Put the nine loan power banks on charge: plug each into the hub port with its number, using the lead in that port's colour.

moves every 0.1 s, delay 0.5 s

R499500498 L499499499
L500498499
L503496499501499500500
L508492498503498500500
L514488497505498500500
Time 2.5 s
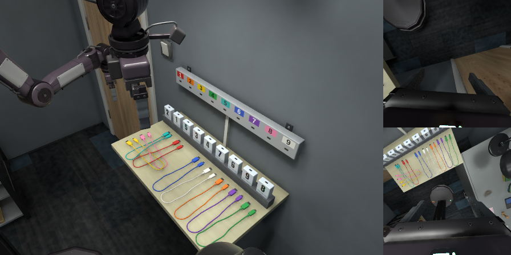C539 R473585367500600500532500405110e431507304 L404680534500600500468500595110e360628455

R499499498 L521484496507497499500
L527480494508496499500
L533476491509495498500
L538473487510495497500
L542471482511495495500
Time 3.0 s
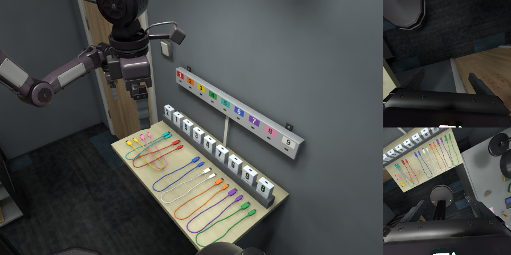C539 R473585367500600500532500405110e431507304 L406678534500600503466497594110e360628454

L544470476511495494500
L545470468511495493500
L545471461511496492500
L543474453510497491500
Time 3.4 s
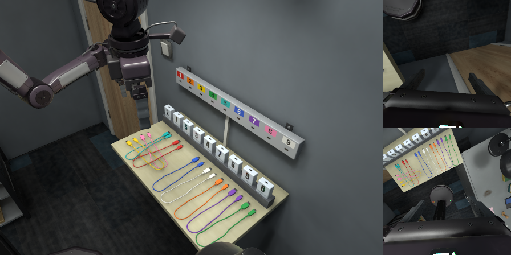C539 R473585367500600500532500405110e431507304 L420669531501599516460486591110e361628454

L541477445508498489500e505498503
L538480437506499488500
L533483428504499487500
L525489423502500487500
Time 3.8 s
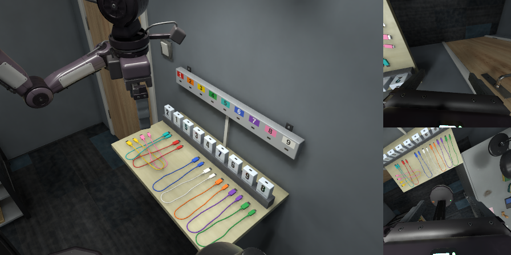C539 R473585367500600500532500405110e431507304 L440656520508594532452475584110e360628456

L517494421500501488500
L509498420497502488500e502499500
L501501421495502489500e501500498
L493504423494502490500
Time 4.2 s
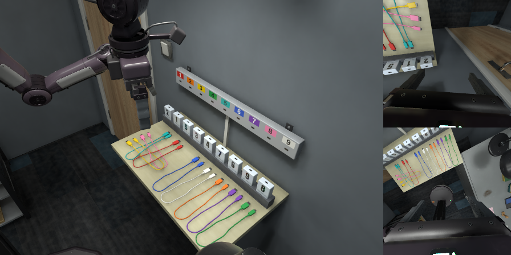C539 R473585367500600500532500405110e431507304 L458647495522587544445474579110e360627457

L487506427493502492500
L482507433491502493500e499502497
L478507439491502495500
L475507446491502497500
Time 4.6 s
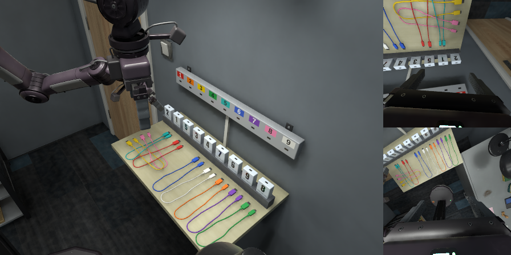C539 R473584367500600500532500405110e431507304 L464645460538582543442485580110e359626459

L475507454492501498500
L476506462493501498500
L479505470494501499500
L483504478495500500500
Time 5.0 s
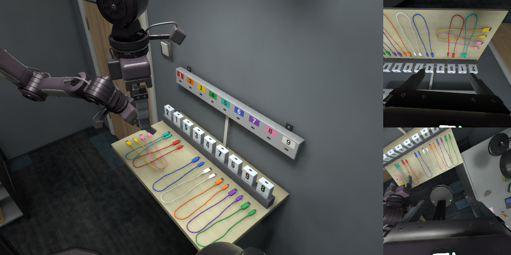C539 R473585367500600500532500405110e431507304 L458648429548581532443501582110e359626460

L488502485496500500500
L493501492
hold
hold
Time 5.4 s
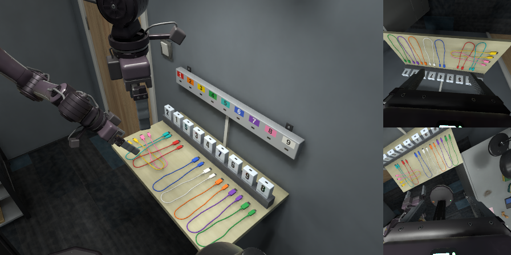C539 R473585367500600500532500405110e431507304 L449651412551583524444511582110e358625461

hold
hold
hold
L498499500
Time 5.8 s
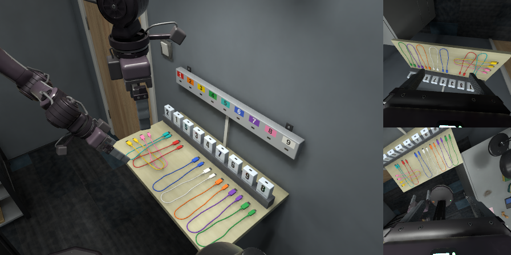C539 R473585367500600500532500405110e431507304 L443652404552584519444516582110e358625462

hold
L498499500
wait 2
B501500500
B506499499
B514498497
B523496496
B531494494
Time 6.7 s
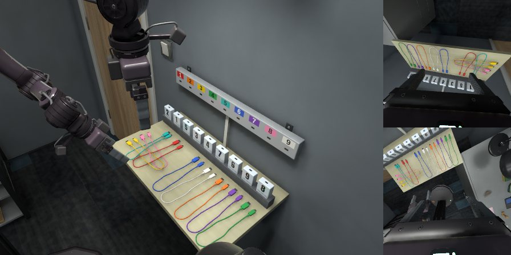C539 R473585367500600500532500405110e431507304 L443652405551584519444516582110e358625462

B538493493
B542493492
B545493492
B546492492
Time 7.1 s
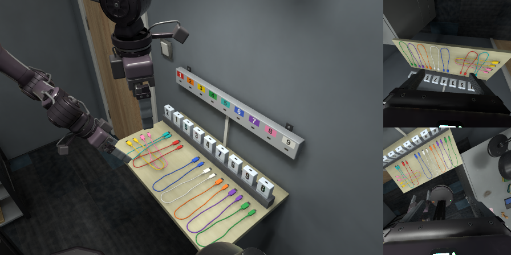C539 R477584367500600500531500405110e436507305 L448652405552583518445516582110e364625462

B544492492
B541493492
B537494493
B531495494
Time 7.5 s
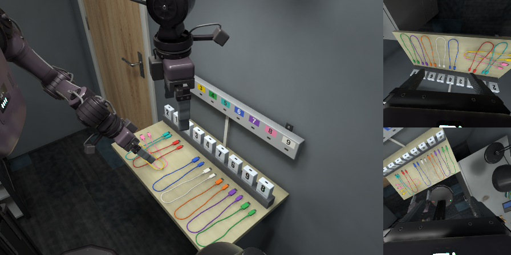C539 R497585366499600500529500404110e453507305 L469652405552584517447516583110e384625465

B523496495
B515497497
hold
hold
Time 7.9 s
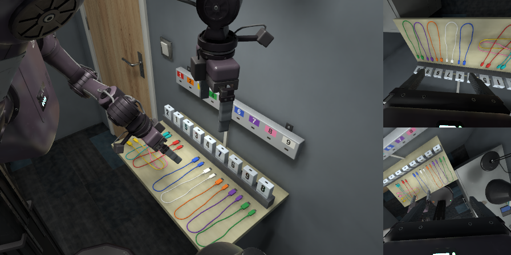C539 R514585365500600500527500404110e466507305 L486652405552584516449516584110e401625466

hold
hold
hold
hold
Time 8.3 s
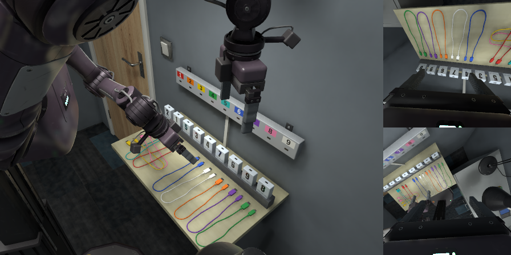C539 R523585365500600500526500403110e476507304 L496652404552584515450516585110e414625467

hold
hold
hold
hold
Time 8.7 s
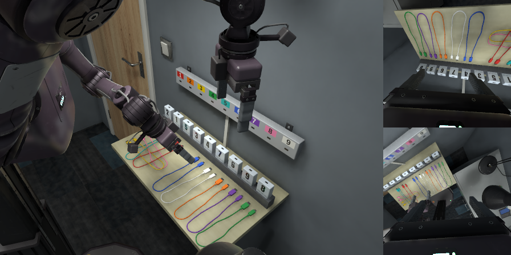C539 R521584365500600500526500403110e476507305 L494652405553584515450516585110e413625467

R495504500505500500460 L505504497495496499460
R493512499512500501460 L515511493490491499460
R490519497519501501460 L524518486485485499460
R487524496524501502460 L532523482481482498500
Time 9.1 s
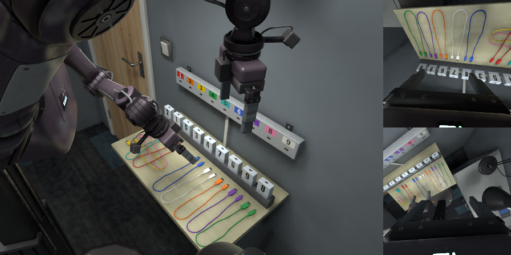C539 R522585365500600500526500403110e476507305 L495652405552584515450516585110e413625467

R484526495528501502460e492560433 L537528483484484500460
R483527496530501502460e482566436 L538532486489487502460
R481531494530501502500e470568444 L538535492498494506460
R479538492529501501500e459569451 L538538500508504509460
